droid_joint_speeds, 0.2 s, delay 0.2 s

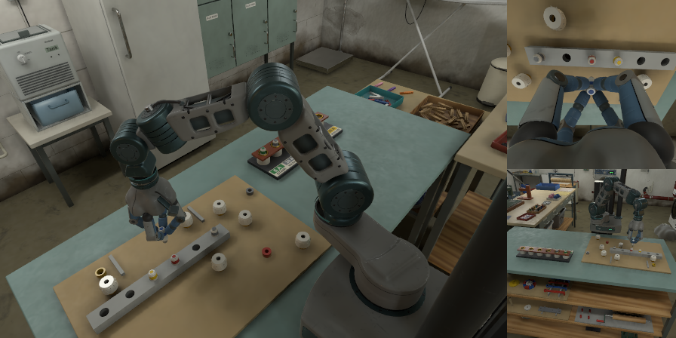R joints 14 -59 26 87 0 66 1, 523 262 145, 0 0 -100, 72 70 1, 15, tips 0 -18 155, 17 0 154, 0 16 154, -17 0 155. Torso joints 578. Base. Camera -34 474 771, 56 -54 -64, -72 -69 -4

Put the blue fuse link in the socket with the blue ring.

[0.45, 0.07, -0.22, 0.32, 0.00, -0.10, -0.52, 1.00, 0.000, 0.000, 0.000, 0.000, 0.000, 0.000, 0.000, 0.000, 0.000, 0.000, 0.000, 0.000, 0.000, 0.000, 0.000, 0.00]
